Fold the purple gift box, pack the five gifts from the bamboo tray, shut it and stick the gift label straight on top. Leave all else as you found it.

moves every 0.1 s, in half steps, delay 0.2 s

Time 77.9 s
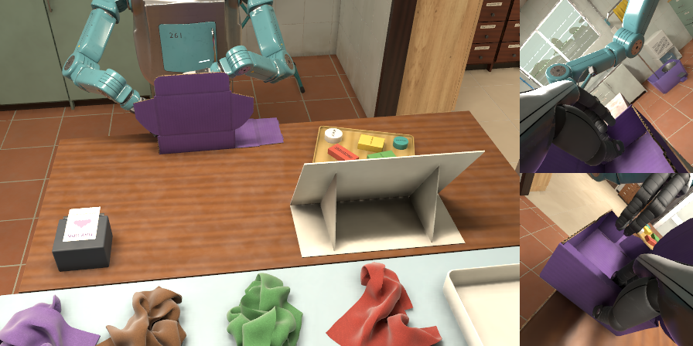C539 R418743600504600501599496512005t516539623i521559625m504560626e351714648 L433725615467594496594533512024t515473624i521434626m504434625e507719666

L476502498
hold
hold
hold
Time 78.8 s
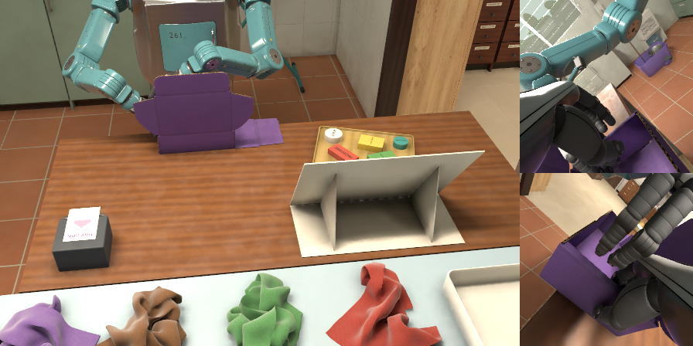C539 R418743600504600501599496512005t516539623i521559625m504560626e351714648 L423726614480598497597521514024t515473624i521434626m504434625e501714662

R500498500
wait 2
L496514500500500496500
L491526500502500492500
L493528501
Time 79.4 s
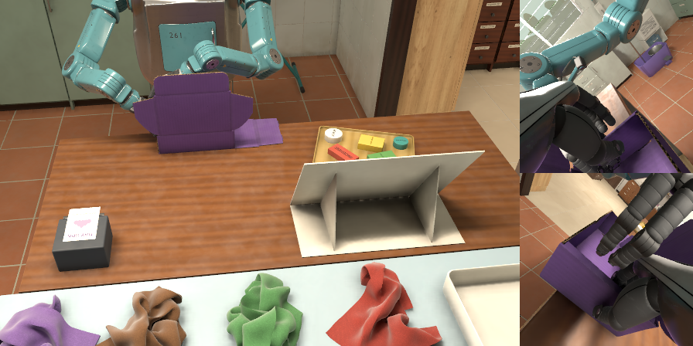C539 R417743600504600501599496512005t516539623i521559625m504560626e351714648 L423726614480598497597520514024t515473624i521434626m504434625e501714662

L498522499
L503520499
L504524500m500498501
L504532500
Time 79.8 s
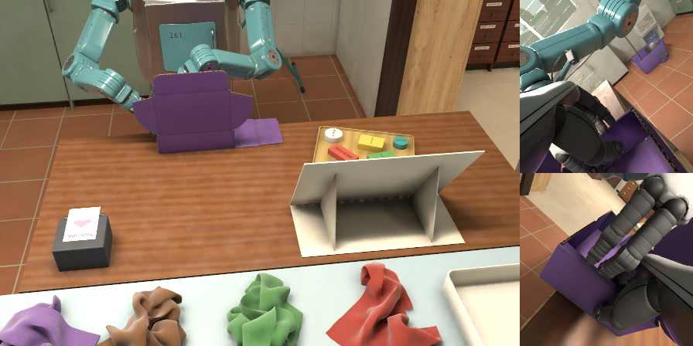C539 R417743600504600501599496512005t516539623i521559625m504560626e351714648 L422730614482598497597518514023t515473624i521434626m504435624e500715662

L504536500
Lm500496502
L506532501m500495503
Li499503499m499495504
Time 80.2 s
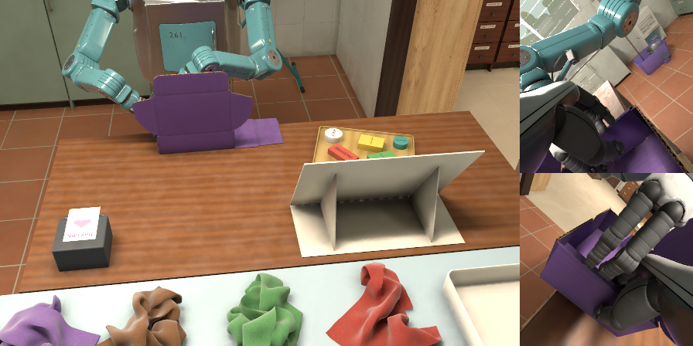C539 R417743601504600501599496512005t515539623i521559625m504560626e351714648 L422731613480598496597520514024t515473624i521432626m504436623e500716663

Lm499495504
Lm499494505
Li500504499m500494505
Rt502508497i499497499 Li500505499m500493505
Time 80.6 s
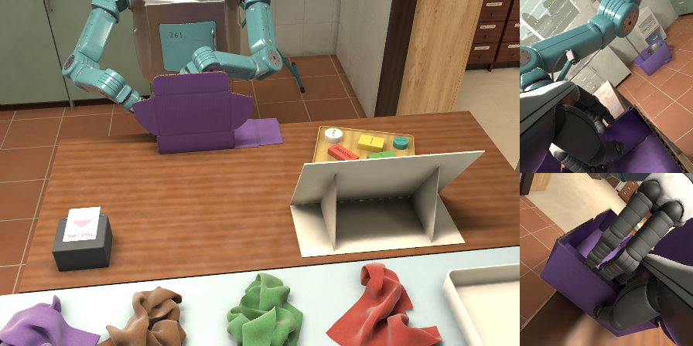C539 R417743601504600501599496512005t515539623i521559625m504560626e351714648 L422731614480598496597520513024t515473624i521431626m504436623e500716663

Rt501503499i500499499m500499499 L504534500
Rt500499500i500501500m500501500 L506536501i500506499m500493505
Rt500499500 L506538501m500492506
Rt500499500i500502500m500502500 L506540501i500507499m500491506
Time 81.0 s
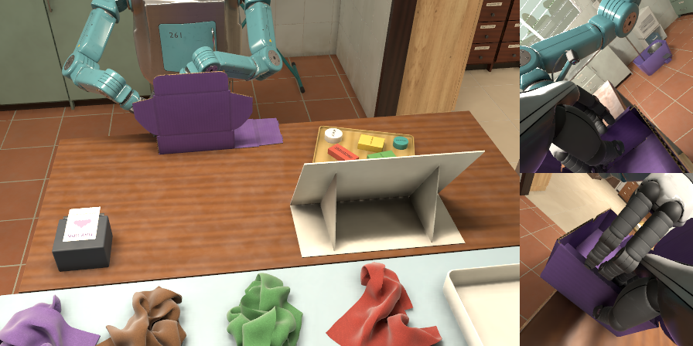C539 R417743601504600501599496512006t515538623i521560625m504560626e351714648 L422731614480598496597521514024t515473624i521432625m504437623e501716663

Rt500498500i500502500m500503500 Lm500490506
Rt500497500i500504500m500504500 L506540501505500491500m500489506
Rt500497500i500502500 Li500508498
Rt500496500 Lm500488506
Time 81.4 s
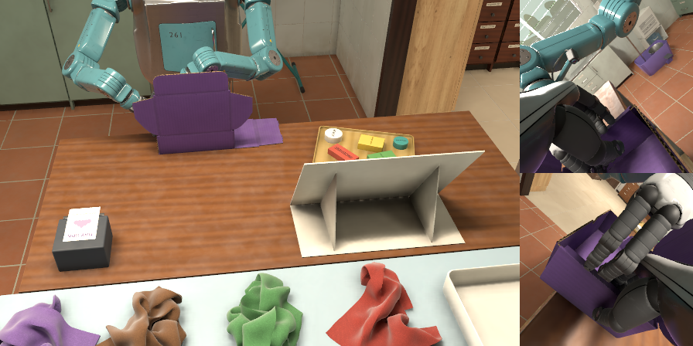C539 R417743601504600501599496512011t515536623i521562625m503563626e351714648 L422731614479598495597521514024t515473624i521431626m504436624e501716663

Rt501496500m500500499 Li499509498m499488507
Li499510498m499487507
Rt500498501 Lm499486507
R498504495t500498501i500501500 Li499511498
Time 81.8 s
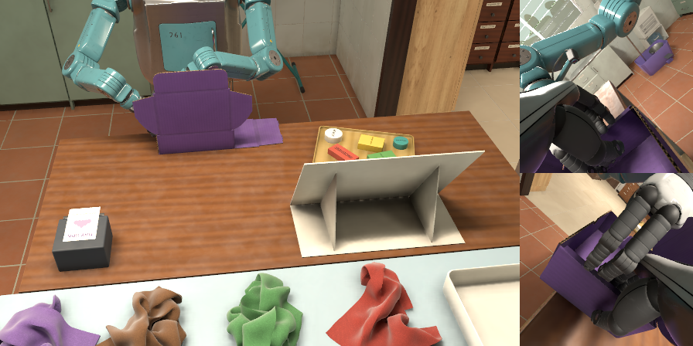C539 R417743601504600501599496512017t515532623i521564625m503565626e351714648 L422731614479598495597521514024t515473624i521431626m504436624e501717663

R499504493m501500500 Li500512497m499485505
Li500513497
Lm500484505
Li499514496
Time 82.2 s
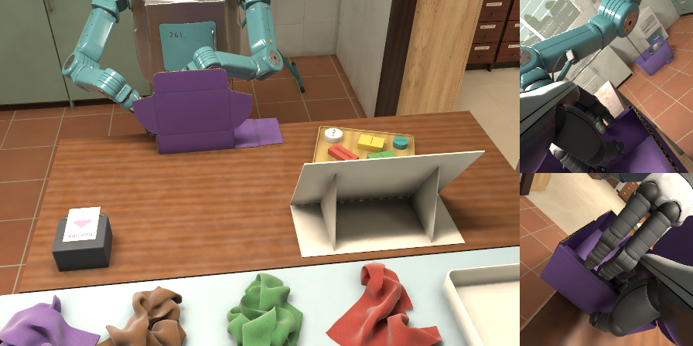C539 R417743600504600501599496512020t515529624i521564625m504565625e351714648 L422731614479598495597521514025t515473624i521430626m504436625e501717663

Li499515496m499483505
L504538500t500503500i499512496m499478504
L504532500m499477504
L504526500m500477504
L503518499m500478504
L503512499i500516496m500478504
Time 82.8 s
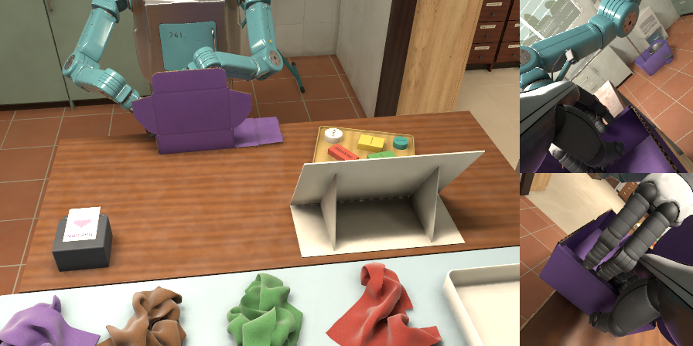C539 R417743600504600501599496512020t515529624i521565625m504565625e351714648 L422732614480598496597521514030t515475624i521427626m504433625e501716663

L500508500
L510494499502498492500t500506500i499512496m500473503
R500502500 L532470495503492490500t500508501i499508497m500470502
Rt500495500i500505500m500505500 L559462489505484487500t500507500i500494500m500486499
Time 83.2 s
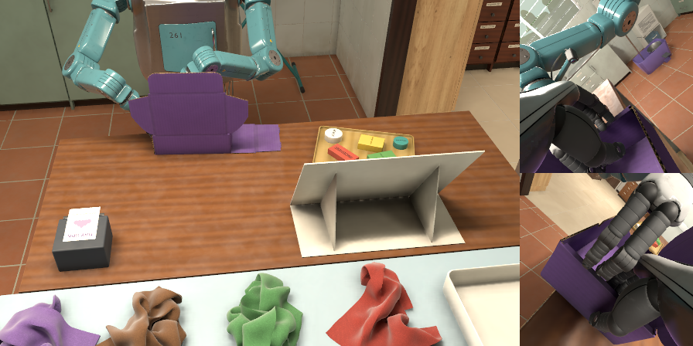C539 R417743600504600501599496512021t515529625i521565625m504565625e351714648 L423731614482598497597519515032t515476624i522429625m504428626e501715662

Rt500492499i500507500m500507500 L585476483505476482500i500487503m500511498
Rt500493500 L597504481506472481500i500488502m500518498
R497502501500500500500t500497500 L604526477505472482500m498519498
R499480502 L594552479505478487500m497515498
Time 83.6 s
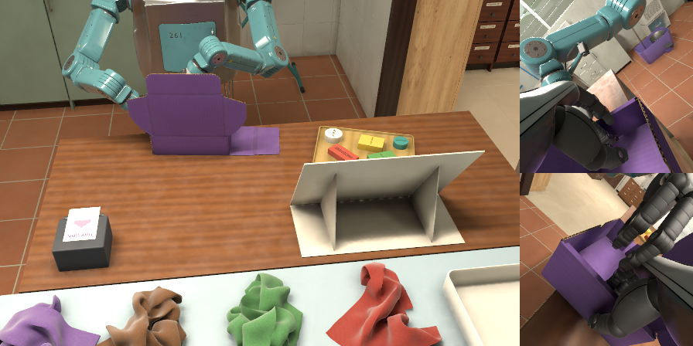C539 R418743600504600501599496511031t515523624i521570625m504570625e352714648 L436726612492600498596508526052t515483624i521428625m507405626e509711662

R500440500t500501500 L566580488502488492500m499504499
R496410498500502496500 L547592494
R489408499501506489500 L535586494
R481424497503512481500 L523566496
